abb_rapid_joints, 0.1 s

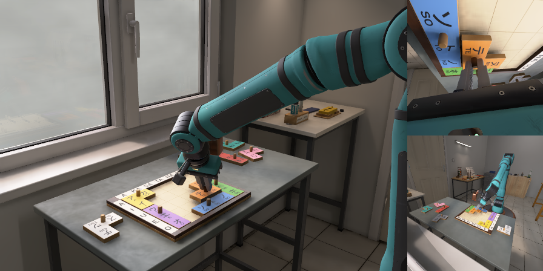R joints -5 1 121 -37 54 93, 648 -59 50, 20 -46 -86, 92 38 1, 10. Camera -62 665 534, 67 -67 -31, -71 -71 1
MoveAbsJ [-4.7,0.5,121.2,-36.6,53.6,93.2], vmax, fine, tool0;
g_MoveTo 10.2;

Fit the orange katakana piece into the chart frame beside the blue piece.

MoveAbsJ [-4.5,0.7,121.7,-36.9,52.9,93.6], vmax, fine, tool0;
g_MoveTo 0.0;
